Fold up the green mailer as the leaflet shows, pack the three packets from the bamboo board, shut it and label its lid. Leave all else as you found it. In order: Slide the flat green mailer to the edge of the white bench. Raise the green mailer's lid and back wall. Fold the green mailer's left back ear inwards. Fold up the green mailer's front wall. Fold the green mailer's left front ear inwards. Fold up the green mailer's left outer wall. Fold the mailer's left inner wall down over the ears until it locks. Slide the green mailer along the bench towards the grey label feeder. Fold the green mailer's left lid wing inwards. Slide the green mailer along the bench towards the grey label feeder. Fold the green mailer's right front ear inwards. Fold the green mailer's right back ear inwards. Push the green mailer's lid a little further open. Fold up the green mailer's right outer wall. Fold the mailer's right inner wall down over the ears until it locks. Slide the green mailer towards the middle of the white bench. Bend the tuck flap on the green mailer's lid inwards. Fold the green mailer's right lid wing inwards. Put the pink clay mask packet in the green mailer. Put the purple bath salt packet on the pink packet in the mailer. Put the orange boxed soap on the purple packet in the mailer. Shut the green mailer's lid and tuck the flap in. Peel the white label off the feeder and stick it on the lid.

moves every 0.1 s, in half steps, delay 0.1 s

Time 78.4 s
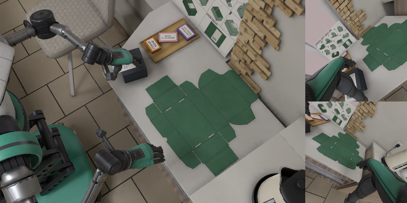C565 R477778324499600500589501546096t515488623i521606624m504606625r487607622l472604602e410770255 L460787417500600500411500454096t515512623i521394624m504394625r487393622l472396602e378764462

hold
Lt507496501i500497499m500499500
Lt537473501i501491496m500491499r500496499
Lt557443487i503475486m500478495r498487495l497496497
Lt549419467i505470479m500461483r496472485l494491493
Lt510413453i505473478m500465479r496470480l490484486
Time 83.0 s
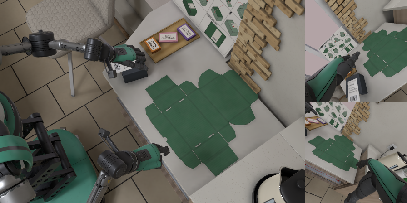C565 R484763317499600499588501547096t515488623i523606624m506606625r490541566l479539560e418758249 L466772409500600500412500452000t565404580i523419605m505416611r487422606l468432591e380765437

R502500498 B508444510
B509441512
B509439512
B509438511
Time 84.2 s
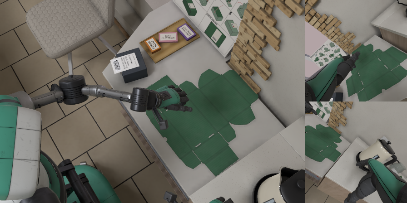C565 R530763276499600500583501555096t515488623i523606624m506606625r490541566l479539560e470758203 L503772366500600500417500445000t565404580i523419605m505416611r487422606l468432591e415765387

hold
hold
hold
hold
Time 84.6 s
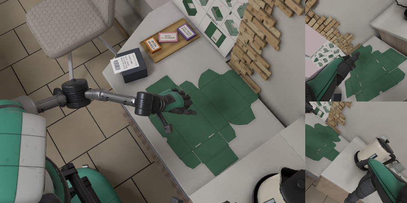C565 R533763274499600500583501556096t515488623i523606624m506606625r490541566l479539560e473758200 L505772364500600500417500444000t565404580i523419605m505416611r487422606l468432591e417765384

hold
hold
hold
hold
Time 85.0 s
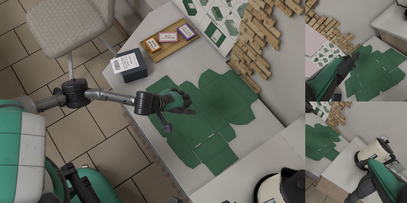C565 R533763274499600500583501556096t515488623i523606624m506606625r490541566l479539560e473758200 L505772364500600500417500444000t565404580i523419605m505416611r487422606l468432591e417765384

R497500530500498500500e514466496 L499506522502500498500e486496518
R499502559498498500500e528432499 L499514544504500496500e473500529
R500502568498498500500e539460522 L498518555503500494500e469506530
R501504578500498500500e549520561 L499524563503502492500
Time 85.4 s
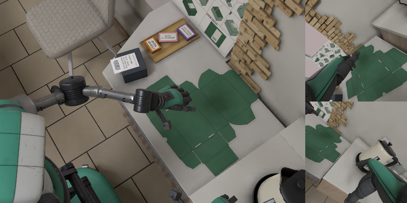C565 R532763280499600499583502556096t515488623i523606624m506606625r490541566l479539560e476751200 L505774368502600502417502444000t565404580i523419605m505416611r487422606l468432591e414765387

R502508602500496500500e560552600 L501530576505502491500
R502514621498494498500 L500538587507502489500
R502520627496494498500 L498546589507502487500
R504528622496494498500 L496552587509502487500
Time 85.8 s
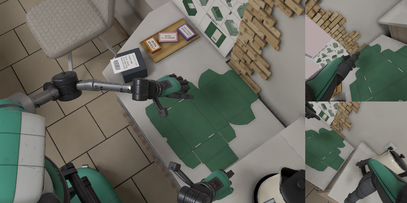C565 R533765300498600497581503558096t515488623i523606624m506606625r490541566l479539560e488758218 L505780384508600505417510446000t565404580i523419605m505416611r487422606l468432591e405768393

R509536618496494498500 L498554585508502485500
R519550611496494498500 L499560579508502485500
R530562601496494498500 L498566575510502485500
R542574584496494498500 L498574569510502485500
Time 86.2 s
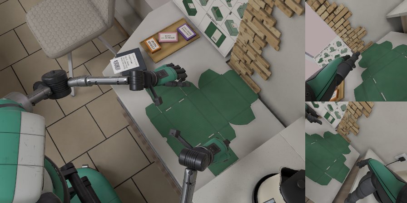C565 R535773326498600493578506562096t515488623i523606624m506606625r490541566l479539560e494762243 L505792403518598511417521448000t565404580i523419605m505416611r487422606l468432591e394772397

R555586560494494499500 L497580561510502483500
R563598537494496501500 L496586551510502483500
R563608519496498500500 L497592541510502481500e472530487
R555614506496500500500 L499592528510500483500e482532480
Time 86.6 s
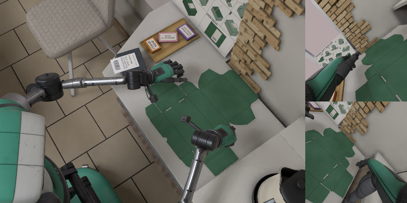C565 R546791340498599487576510565096t515488623i523606624m506606625r490541566l479539560e493764257 L505809417530594518420534452000t565404580i523419605m505416611r487422606l468432591e386778397

R544620501494500501500 L498588516510502485500
R530608499496500500500 L499572506507502487500
R514582496 L498554500
R506556495 L500536498
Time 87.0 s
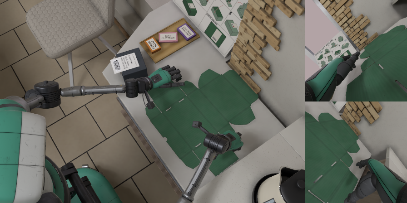C565 R555815342496598483575514565096t515488623i523606624m506606625r490541566l479539560e491767265 L505827422540589523423546455000t565404580i523419605m505416611r487422606l468432591e383784392

R502546496 L500530498
R500536496 L500526498
R500518498
L498506500
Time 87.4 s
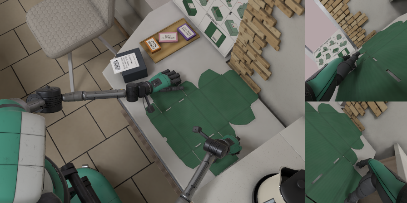C565 R555825341496598483575514564096t515488623i523606624m506606625r490541566l479539560e489770266 L506834421541588523424547455000t565404580i523419605m505416610r487422606l468432591e384787388

hold
Li499501500
R496502496 L496504496500500502500m500501501
R487506489 L487502489
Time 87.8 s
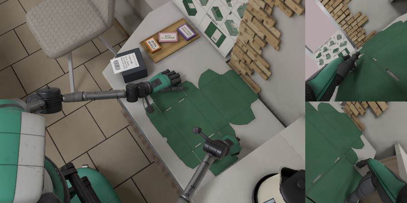C565 R555826341497599483575513564096t515488623i523606624m506606625r490541566l479539560e488770266 L505834421541588524424548455000t565404580i523419605m505415611r487422606l468432591e384787388

R478508482500502502500 L478502484
R473504479 L472502483i500501500
R465504476 L467502480
R454506469498502502500i501500500m500497501 L458502471500502500500m500502500
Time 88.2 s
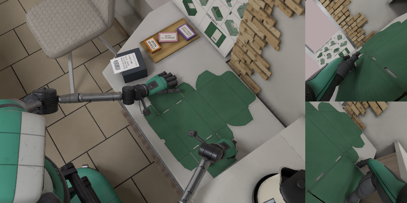C565 R550826338497599484576513564096t515488623i523606624m506608625r490541566l479539560e488773260 L501834418541588524424547456000t565404580i523420605m505415611r487421606l468432591e380789388

R444506464 L448502466i501500500m500502500e444504506
R439506459m501496501 L446502464498502502500e442500507
R439506459i500499501 L446502464498502502500m500502500e446502500
R441506458498502504500m501496501 L446504464e445502496
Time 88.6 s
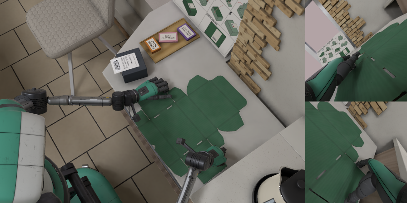C565 R539826330498599484577512563096t515488623i524607624m506608625r490541566l479539560e485777248 L490834411541588523423548457000t565404580i523420605m505415611r487422606l468432591e369790388

R439506459i500498501m500496501 L446504464500502502500m500502500
R439506459496502504500 L445504462m500503500
R443506462496502504500i500499500m500496501 L450504466498502502500
R454506469 L461504472
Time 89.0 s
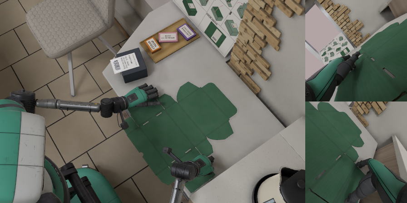C565 R527826322497599484577512562096t515488623i524606624m506607625r490541566l479539560e482779235 L479834403542588523423548458000t565404580i523420605m505415611r487422606l468432591e357790387

R463506474m500496501 L467504480
R469506477 L472504481
R476506483m500495501 L478504486
R485506492i500501500 L489504491
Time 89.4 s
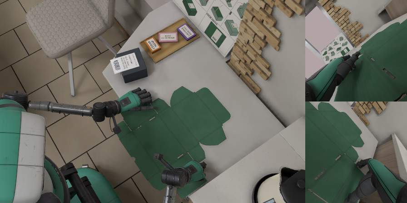C565 R519826317497599484578512562096t515488623i524605624m506607625r490541566l479539560e479779228 L472834399542588523423548458000t565404580i523420605m505415611r487422606l468432591e350790386

Rm501495501 Lm501503500
hold
Ri500499500
R485496508500502504500 L502490502496502500500m500503500
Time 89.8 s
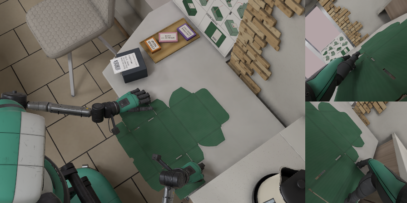C565 R518826317497599484578512562096t515488623i524606624m506607625r490541566l479539560e479779227 L472834399542588523423547458000t565404580i523420605m505416611r487422606l468432591e348789386

R459474525504502504500 L507462511492504503500
R429462544510502501500m500499500e498510520 L513444525484506504500m500501500
R400474558512502501500m500503499 L516446530472510505500m500498500
R388492563512502501500 L516456532463512508500
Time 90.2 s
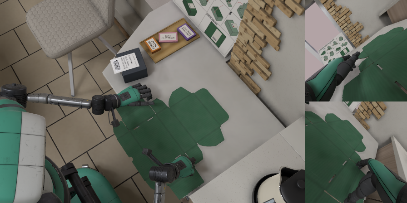C565 R507821323496599489579510561096t515488623i524605624m507603626r490541566l479539560e478780229 L474826401541590513420542457000t565404580i523420605m505418611r487422606l468432591e349785391

R391502567514502498500m500503499 L516462538459514509500
R409512565514502496500 L519464542459514507500
R436526554511502493500 L521466546459512507500
R460532537511500489500 L529474545462510506500e543468525
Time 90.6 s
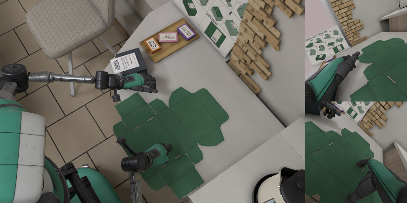C565 R486822338498600499580502560096t515488623i524605624m507606625r490541566l479539560e473789238 L477819408535592483414524456000t565404580i524420605m505416611r487422606l468432591e354771404

R480522516516500480500e485510490 L547492537470508501500e557504504
R492512501519500476500 L560510527474504499500
R495508494521500473500 L565514525477502497500
R496508496521500473500 L563516525477502497500
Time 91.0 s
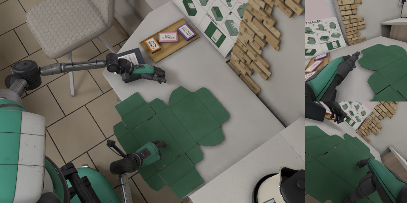C565 R483827341514599510579483559096t515487623i524605624m507606625r490541566l479539560e468792238 L488818415532586461411513456000t565404580i523420605m505416611r487422606l468432591e366769406

R496508496521500473500 L563516525477502497500
R496508496518500478500 L555514520482502498500
L529508509492500499500
hold
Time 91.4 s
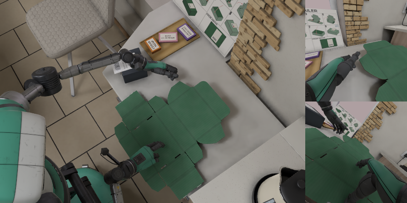C565 R482828341530593523574462556096t515487623i524605624m507606625r490541566l479539560e464793232 L500821419533578447410508457000t565404580i523420605m505416611r487422606l468432591e385773401

Rt500501500
R500500500500500498500
hold
L502500500
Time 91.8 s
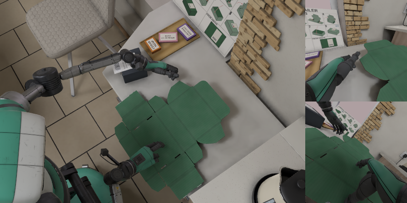C565 R482828341531592523573462556096t515487623i524605624m507606625r490541566l479539560e464793232 L500821419533579448411508456000t565404580i523420605m505416611r487422606l468432591e386773401

hold
hold
hold
Rt500502500
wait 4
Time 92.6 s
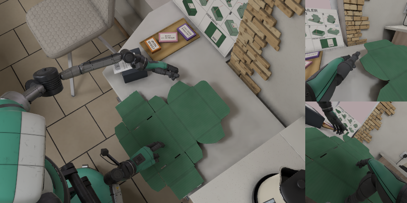C565 R482828341531592523574462556096t515489623i524605624m507606625r490541566l479539560e464793232 L500821419533579448411508456000t565404580i523420605m505416611r487422606l468432591e386773401

Rt500501500
Rt501502500
Rt501503500
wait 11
Rt499501500
hold
hold
Rt500500501 L517506486494500501500
L539514467488500503500
L551512452488500503500
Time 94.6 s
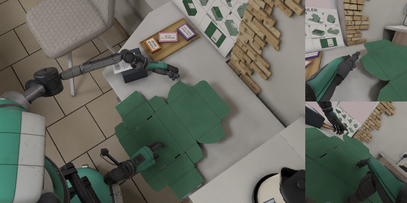C565 R482828341531592523573461556096t515492623i524605624m507606625r490541566l479539560e464793232 L501821418533578447411508456000t565404580i523420605m505416611r487422606l468432591e388773400

L548504448490500503500
R502494500491500513500 L528490461494500501500
R506486501477500531500e527492529 L504476479
R507486505469500542500e534490546 L491472491
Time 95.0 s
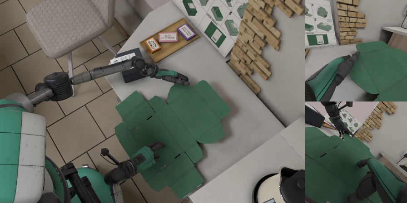C565 R483828341528594521575466557096t516492623i524605624m507606625r490541566l479539560e464793232 L511822408531574441410502456000t565404580i523420605m505416611r487422606l468432591e397773396

R505490506465498544500t499497500 L491470495
R502502502468498540500t499496499 L494476497
R502516496474500533500t500497500m499499501
R499522494482500522500 L487480491498504498500
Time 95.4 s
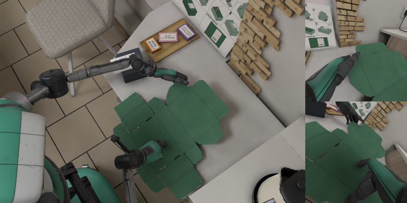C565 R483826341498600498580503560096t515489623i524605624m507609624r490541566l479539560e470791243 L509816407532574441411503455000t565404580i523420605m505416611r487422606l468432591e392772398

Rt500499500m499494503 L474456483497508494500e458494523
Rm499493503 L463440478497510492500i500501499e445490528
Rm499492504 L459438477495510493500
R497522494497500508500m499491504 L448438470493514493500
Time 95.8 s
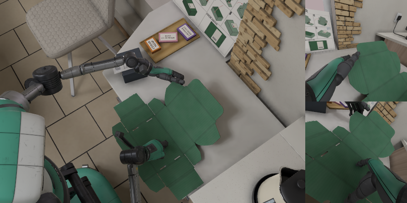C565 R483826341491599493579511560096t515488623i524605624m507611623r490541566l479539560e471791245 L505810404532573439409505458000t565404580i523419605m505416611r487422606l468432591e385771402

R497522492499502508500m499490504 L435440463493520493500
R497524490501502508500 L423454457495524493500
R497524492503502510500m499489504 L414470451495526493500
R497526492503502510500m499488504 L411486448497528494500i499502500
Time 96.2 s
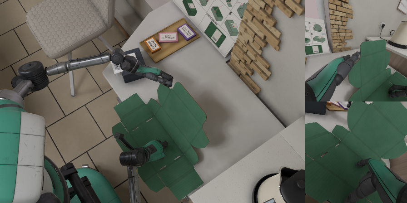C565 R483826341492600497579509561096t515487623i524605624m507611624r490541566l479539560e471791244 L490796396527569433405509471000t565404580i523419605m505416611r487422606l468432591e371770406

R495526493503502510500m499488503 L411500446502530496500e430488502
R495526493503500510500m499487503 L418512449506530495500e438486501
R495526493503500510500m499486503 L426520454507530495500i500502500
R495526491503502510500 L435530459507528495500
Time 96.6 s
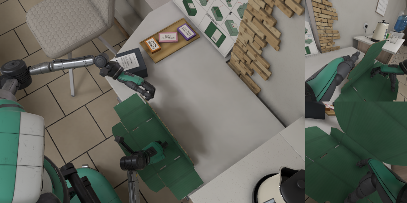C565 R483826341491600504579504561096t515487623i524605624m506610625r490541566l479539560e469791240 L470795384517569430401514491000t565404580i522419605m505416611r487422606l468432591e356767406

R495526493503502510500m500485503 L444540464507526495500
L461534476506518497500i501501500
Rm499484503 Li501500500
R493524495495500509500 L525488521504500502500i500499500
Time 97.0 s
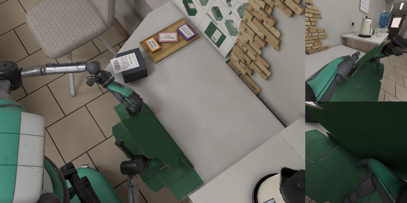C565 R483827341491599510580501561096t515487623i524605624m507610625r490541566l479539560e468791236 L458802377507573432402518509000t565404580i523421605m505416611r487422606l468432591e348767405

Rm499483503 L564466551506496501500i500499500m499501500
L587464573514496498500
Rm499482503 L590484582522502497500e598500509
L585502589530506497500e601490505
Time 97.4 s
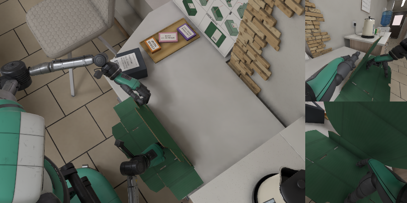C565 R483827341492599511580500561096t515487623i524605624m507609625r490541566l479539560e468791236 L469797386508576436402518508000t565404580i523420605m504416611r487422606l468432591e359769406

Rm498481503 L577512596536508494500m501500500e599484499
L555522594545512489500e572484498
Rm498481503 L528536589553516484500
Rm499480503 L504550590556518479500
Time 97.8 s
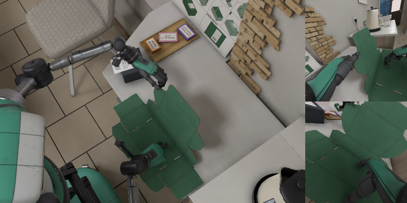C565 R483827341492599511580500561096t515487623i524605624m506608625r490541566l479539560e468791236 L484800406508590456404518520000t565404580i523420605m505416611r487422606l468432591e379766406

L488564588556518477500
L483552564540512483500
Rm499479503 L491524529
hold
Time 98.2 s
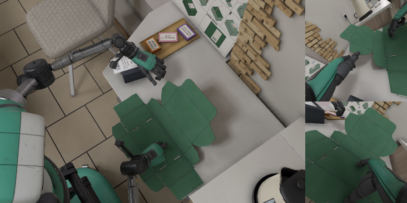C565 R483827341492599511580500561096t515487623i524605624m506608625r490541566l479539560e468791236 L483812424518598489410521538000t565404580i523420605m505416611r487422606l468432591e379767406

L502500500502500500500
Rm498478503
hold
Lt499500499i500496503m500499501
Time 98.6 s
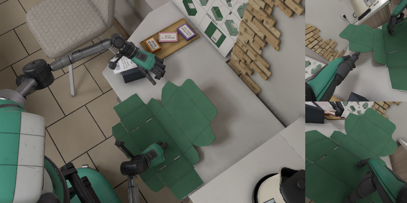C565 R483827341492599511579500561096t515487623i524605624m507608625r490541566l479539560e468791236 L483812425519598492410521539000t565404580i523420605m505416611r487422606l468432591e378767406

Rm498477503 Lt497497498i501478508m499486507r500494504l500498501
L502500500t494495497i502454503m499464509r499474509l498488507
Lt494494496i503451494m499446498r497454505l495468507
Lt493495497i502465487m500451487r496446490l493454496
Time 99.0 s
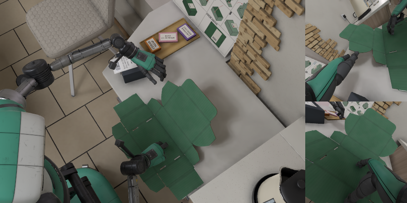C565 R483827341492599511579500561096t515487623i524605624m506608625r490541566l479539560e468791236 L483812425519598492410521539000t561400578i525384613m504390621r486404614l467424596e378767406

Rm499477502 Lt496497498i501484489m500469483l494462488
Rm499476502 Lm500487489r499483488l497481489
Lt500501501i501500500m500499499
Lt499506508i502506506m500529518r501514510l500503503
